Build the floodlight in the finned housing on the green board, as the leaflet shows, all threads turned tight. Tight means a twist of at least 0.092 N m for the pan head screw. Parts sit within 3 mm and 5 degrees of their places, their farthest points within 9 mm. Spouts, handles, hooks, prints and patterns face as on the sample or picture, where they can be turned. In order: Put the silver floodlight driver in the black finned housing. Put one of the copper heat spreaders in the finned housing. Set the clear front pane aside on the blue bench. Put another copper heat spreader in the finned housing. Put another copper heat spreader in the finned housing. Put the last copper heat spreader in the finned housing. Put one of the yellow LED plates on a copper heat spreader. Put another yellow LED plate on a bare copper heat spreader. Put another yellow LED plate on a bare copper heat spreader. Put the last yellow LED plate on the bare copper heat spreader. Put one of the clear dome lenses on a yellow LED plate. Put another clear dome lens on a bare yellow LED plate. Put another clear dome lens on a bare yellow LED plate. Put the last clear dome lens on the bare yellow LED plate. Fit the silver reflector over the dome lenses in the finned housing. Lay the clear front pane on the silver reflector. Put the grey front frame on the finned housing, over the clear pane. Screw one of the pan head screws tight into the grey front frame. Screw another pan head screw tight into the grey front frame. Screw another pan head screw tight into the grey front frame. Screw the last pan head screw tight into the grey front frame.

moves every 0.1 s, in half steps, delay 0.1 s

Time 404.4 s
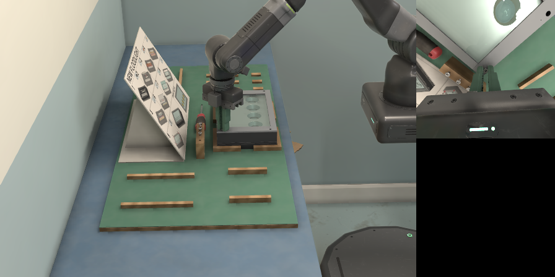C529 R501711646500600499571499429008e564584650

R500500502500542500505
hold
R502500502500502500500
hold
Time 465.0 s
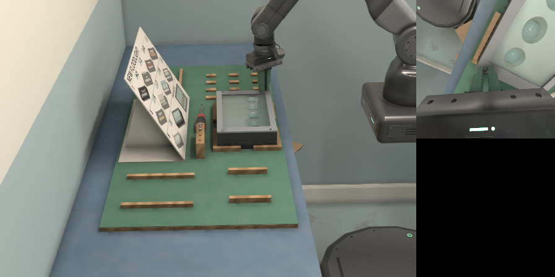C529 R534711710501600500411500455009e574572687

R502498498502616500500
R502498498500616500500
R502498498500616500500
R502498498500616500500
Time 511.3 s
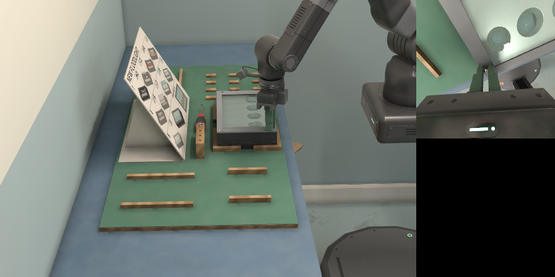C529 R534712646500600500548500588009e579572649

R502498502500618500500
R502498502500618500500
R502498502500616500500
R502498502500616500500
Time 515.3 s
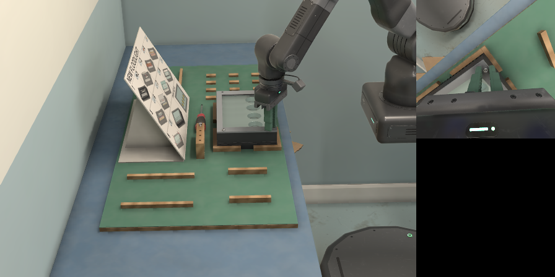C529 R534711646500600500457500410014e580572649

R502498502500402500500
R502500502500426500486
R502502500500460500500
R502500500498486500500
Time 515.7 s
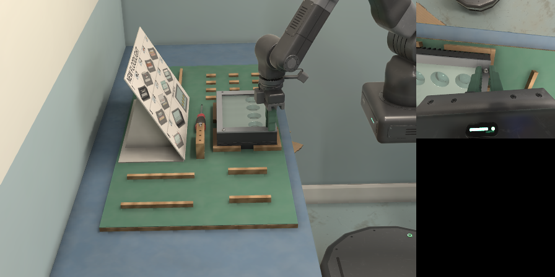C529 R534711646500600501522501402013e580572649

hold
hold
hold
R500500502500530500500
R500500502500564500500
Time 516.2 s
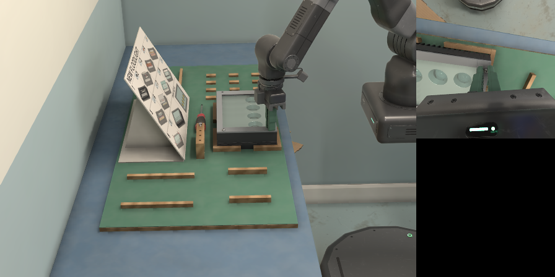C529 R534711646500600500524500403008e580572649

R500500502500590500500
R500500502500608500500
R500498502500616500500
R502498502500616500500
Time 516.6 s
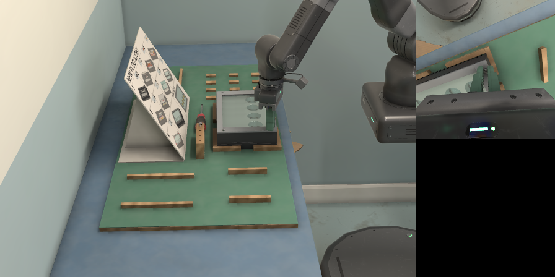C529 R534711645500600500461500408008e579572649

R502498502502616500500
R502498502502616500500
R503498504500618500500
R503498504500618500500
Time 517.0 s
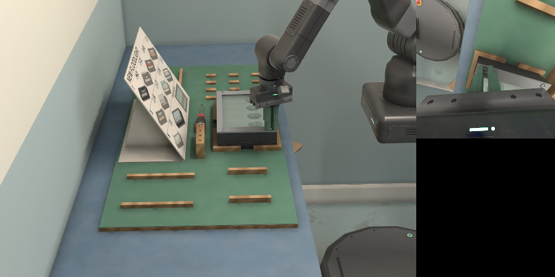C529 R534711645500600500404500472008e580572649

R503498504500616500500
R503498504500616500500
R503498504500618500500
R503498504500618500500
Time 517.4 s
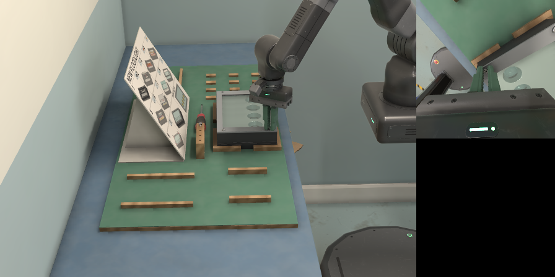C529 R534711645500600500418500557008e579572649

R505498503500616498500
R504498501500616498500
R504498501500618500500
R504498501500618500500
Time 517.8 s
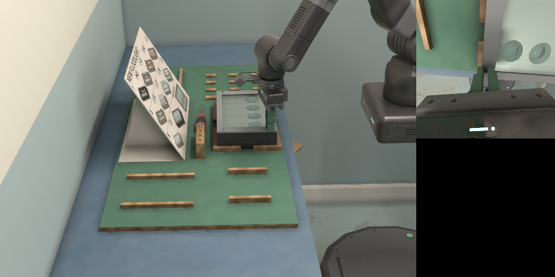C529 R534711646500600500494500600008e579572649

R504498501500616500500
R504498501500616500500
R504498501500616500500
R504498501500618498500
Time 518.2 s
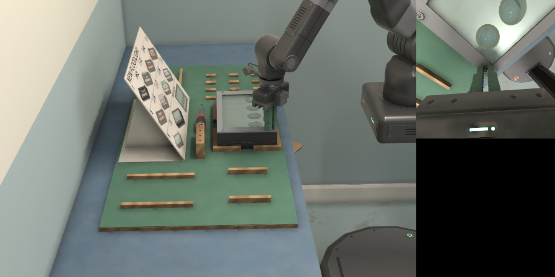C529 R534712646500600500574500567008e579572649

R502498502500618500500
R502498500500616500500
R502498500500616500500
R502498500500614500500
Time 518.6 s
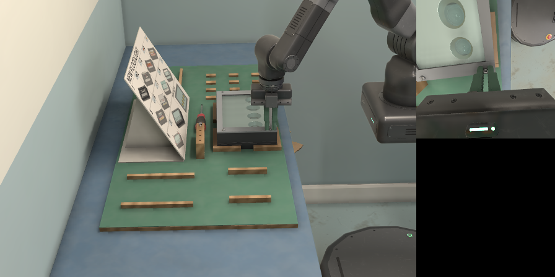C529 R534712646500600500599500485008e579572649

R502498500500598500500
R502498500500574500510
R502498502500542500506
hold
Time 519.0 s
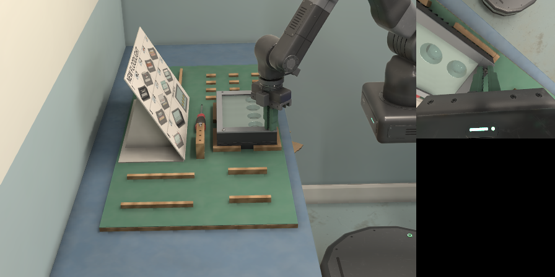C529 R534712646500600500564500423008e579572649

hold
hold
hold
R502498500500496502500
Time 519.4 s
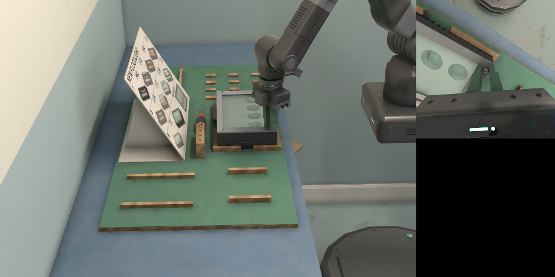C529 R534711646501600500559500419014e579572649

R500496500500474502500
R500496502500448500500
R502498502500422500500
R502498502498404500500
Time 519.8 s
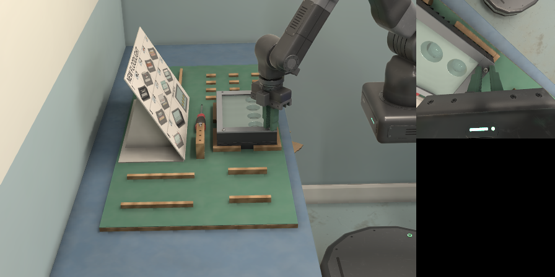C529 R534711646500600500574500432014e580572649

R502498500498398500500
R502498502500396500500
R502498502500396500500
R502498500500396500500
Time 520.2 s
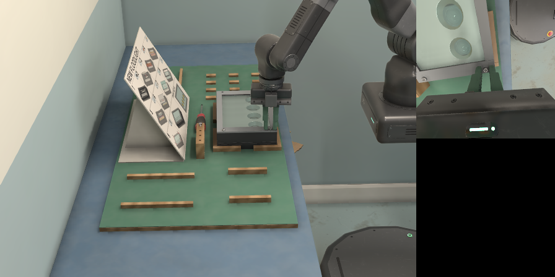C529 R534711646500600500600500502014e580572649

R500500500500396500500
R502500502500396500500
R502498502500396500500
R502498502500400500500
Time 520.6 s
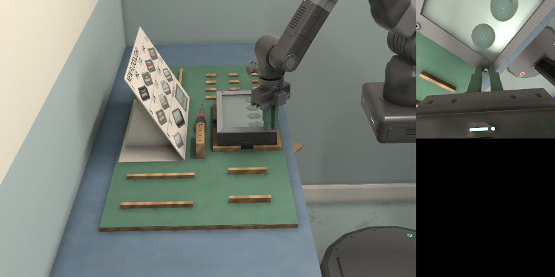C529 R534711646500600500569500573014e580572649

R502500502500414500500
R502500502500434500486
R502500502500464500500
R502500502500488500500
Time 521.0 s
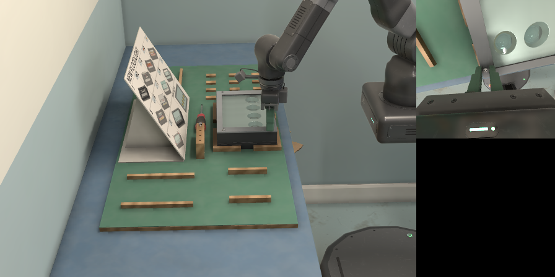C529 R534711646500600500511500599014e579572649

hold
hold
hold
R502500502500526500500
R502500502500556500500
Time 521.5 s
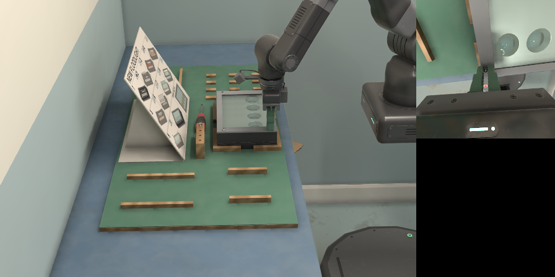C529 R534711646500600500505500600008e579572649

R502500502500580500500
R500500502500594500500
R500500502500600500500
R502498502500602500500
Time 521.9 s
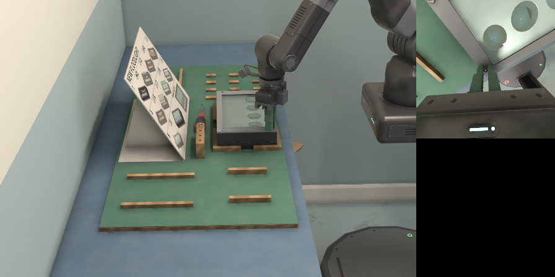C529 R534711646500600500556500583009e579572649

R502498500500604500500
R502498502500604500500
R502498502500604502500
R502498502500600500500
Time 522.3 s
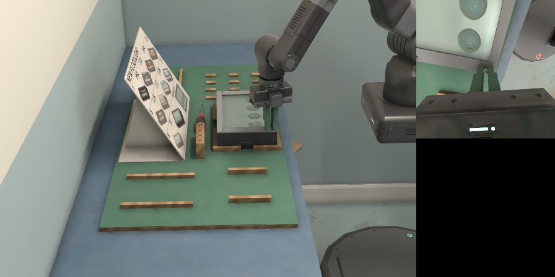C529 R534711646500600500598500519008e579572649

R502498500500584500500
R502498502500566500500
R502498502500538500500
hold
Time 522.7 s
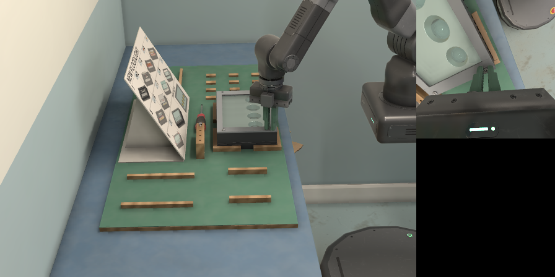C529 R534711646500600500590500457008e579572649

hold
R502498500500532500500
R502498502500560500500
R502498502500560500500
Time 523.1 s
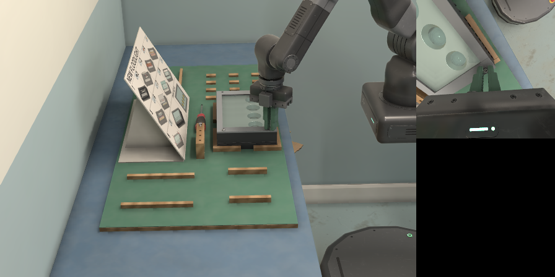C529 R534711646500600500583500444009e579572649

R502498502500548500510
R500498500500528500507
hold
R502500502500502500500
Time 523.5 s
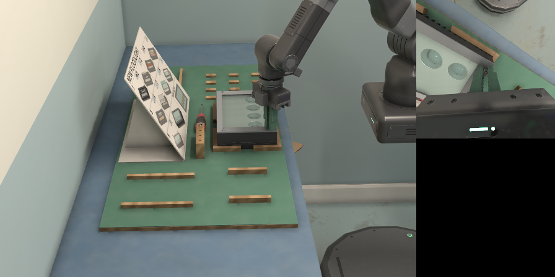C529 R534711646500600500559500419012e579572649

R502500502
hold
hold
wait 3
R500484502500496500500
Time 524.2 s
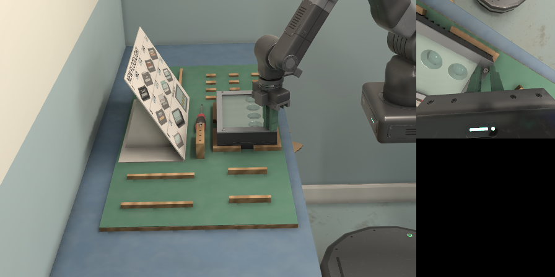C529 R534711646500600500558500419015e579572649

R496472503500488500500
R485476505500474502500
R473490509500458502500
R461498511500436500500
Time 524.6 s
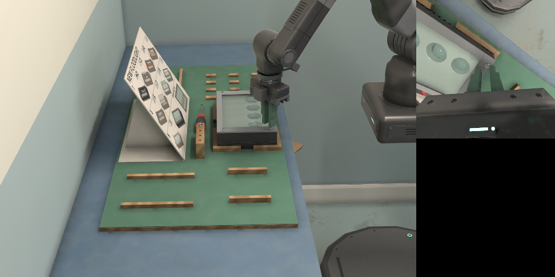C529 R532707646500600500566500425015e581570650

R451500513500420500500
R442500514500406500500
R438498517500394500500
R434498518500390500500
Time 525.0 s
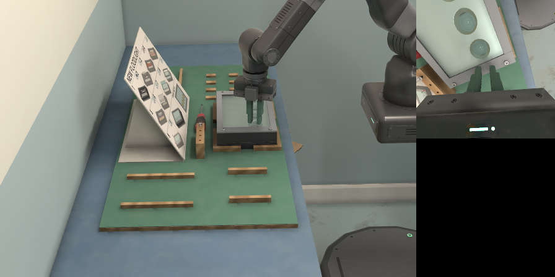C529 R521708649500600500597500475015e576574652

R434498518500390500500
R434498518500390500500
R434498518500390500500
R436500515498390500500
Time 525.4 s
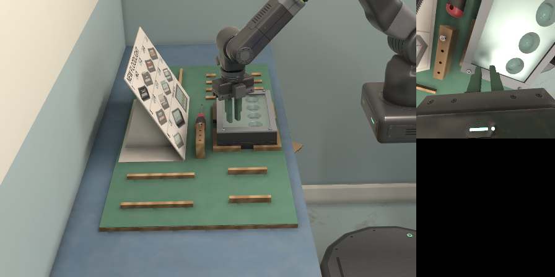C529 R506707652500600500583500555015e568579654

R436500515498392500500
R440498517500400502500
R448498515500412502500
R459498511500428502500
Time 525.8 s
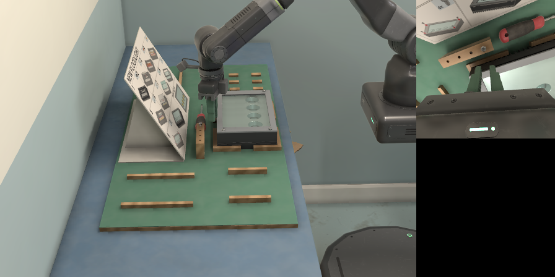C529 R492708656501600500518500598015e560586656

R471498507500446500500
R483498505500468500500
R492500503500484500500
R498498502
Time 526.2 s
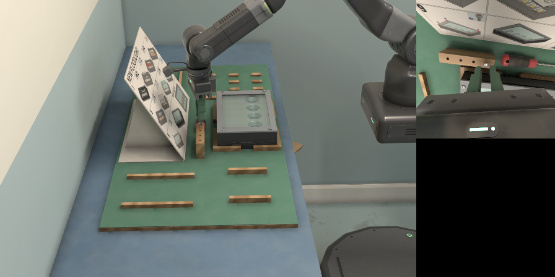C529 R485708657501600500476500597015e556590657

hold
hold
hold
R502508500500500502500
R502516500
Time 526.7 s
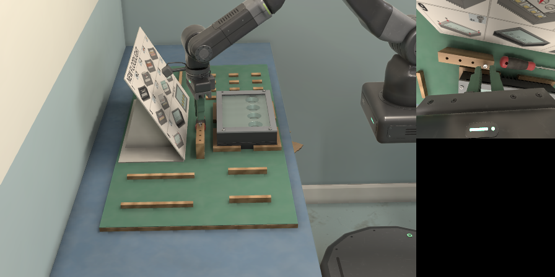C529 R484707658501600500473500596015e556591657

R502518500
R502516500
R502514500
R502508500
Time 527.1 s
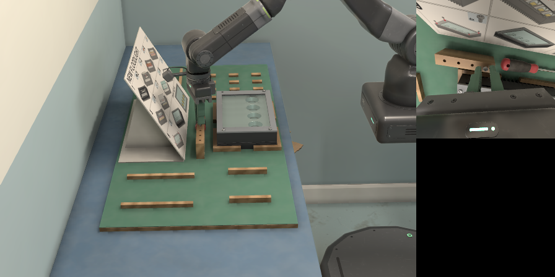C529 R484711657500600500473500596015e555592657

R502502502
hold
R502498502500500500485
hold
hold
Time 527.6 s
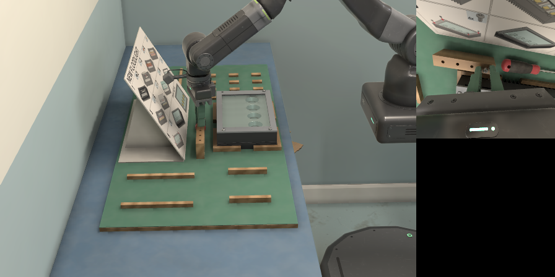C529 R484713657500600500473500596015e554593657

hold
hold
hold
hold
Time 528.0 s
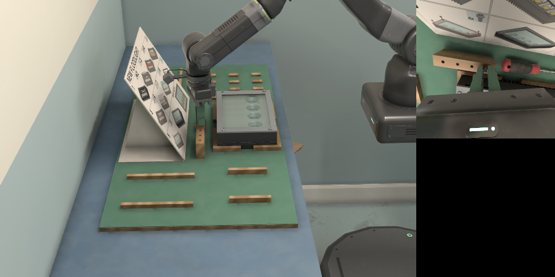C529 R484713657500600500473500596008e554593657

hold
R503484504
R503472508500496500500
R507476519500474500500
R512488534500450500500
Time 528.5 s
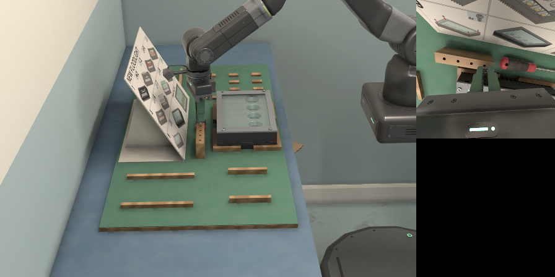C529 R484709659500600500469500595008e556591657

R518492554500424500500
R523490571500404500500
R526490579500396500500
R526490579500392500500
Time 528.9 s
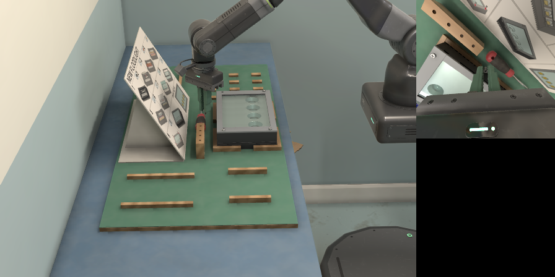C529 R488707671500600500420500560008e557588664

R528492576500392500500
R528492578500392500500
R526490579502392500500
R526492579502392500500
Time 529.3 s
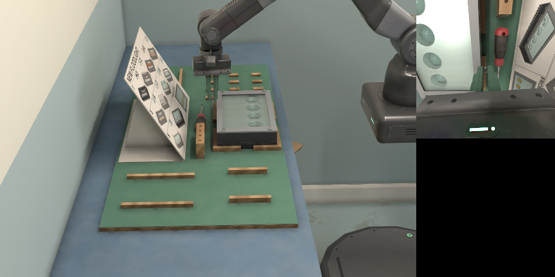C529 R494706689500600499402500482008e560584673

R524492577500392500500
R525492573500394500500
R521492559500410500500
R516496542500432500500
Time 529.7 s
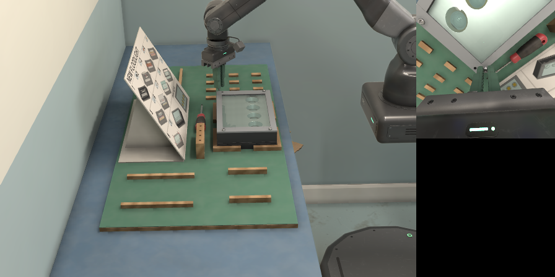C529 R499704705500600500445500417008e562582682

R510510525500462500500
R506520511
R503514504500498502500
hold
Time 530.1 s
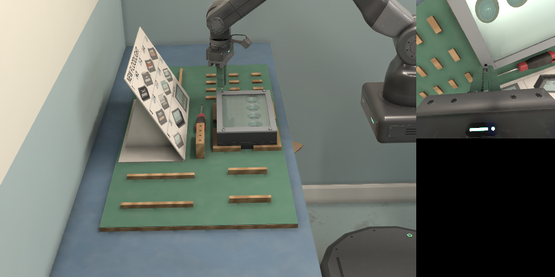C529 R501707710501600500466500406008e562583686

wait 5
R502498498
hold
hold
hold
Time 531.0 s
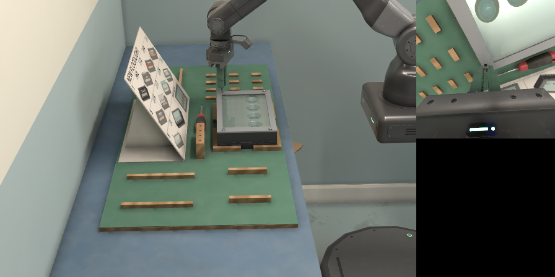C529 R501707710500600500466500406008e562583686

R502504498
R502510498502498498500
R502510500
R502508500500500500500
R504508499
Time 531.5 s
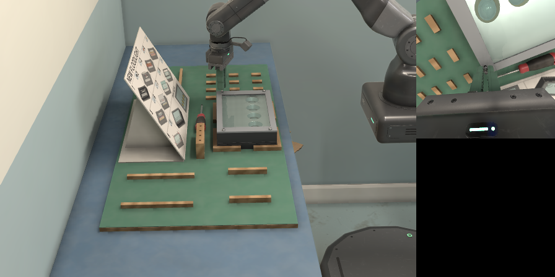C529 R500709710501600500467501406008e561584686

R502510500
hold
hold
hold
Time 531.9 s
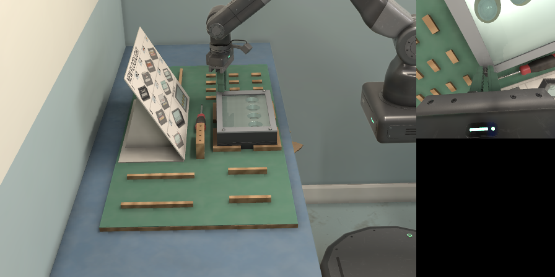C529 R501711710501600500467500406008e560585686

R502498500500530500500
R502500500500562500500
R502500500500588502500
R502500500500606500500
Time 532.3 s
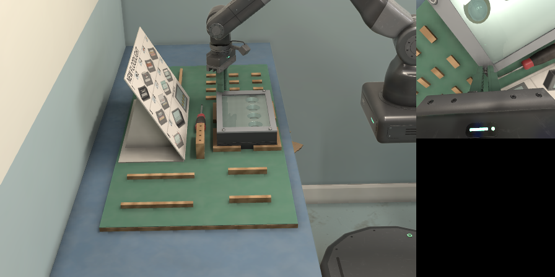C529 R501711710501600500446500416008e560585686

R502500500500614500500
R502500500500616500500
R502500500500616500500
R502500500502616500500
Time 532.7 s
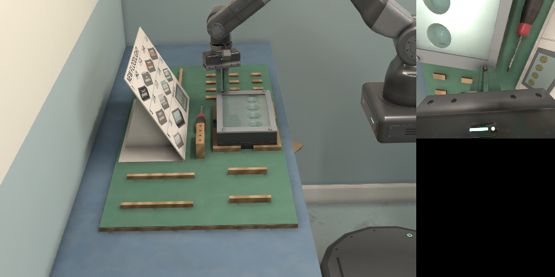C529 R501711710500600500401500485008e560585686

R502500500502616500500
R502500500500616500500
R502500500500618500500
R502500500500618500500
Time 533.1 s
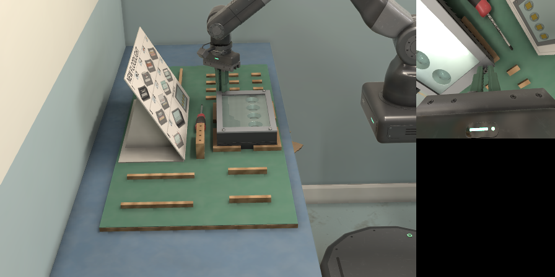C529 R501711710500600500426500567008e560585686

R502500500500616500500
R502500500500616500500
R502500500500616500500
R502500500500616500500
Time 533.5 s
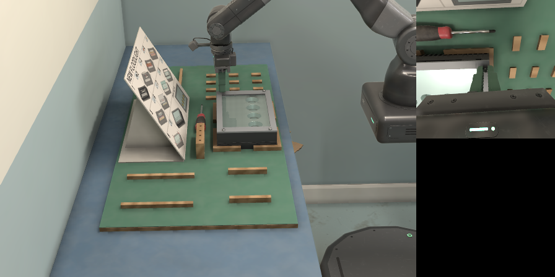C529 R501711710500600500506500600008e560585686

R502500500500616500500
R502500498500616500500
R502500498500616500500
R502500500500616500500
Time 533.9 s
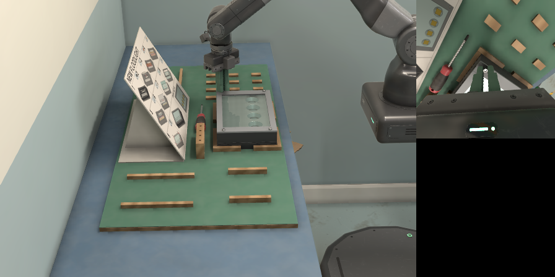C529 R501711710500600500581500558008e560585686

R502500500500616500500
R502500500500616500500
R502500500500616500500
R502500498500618500500
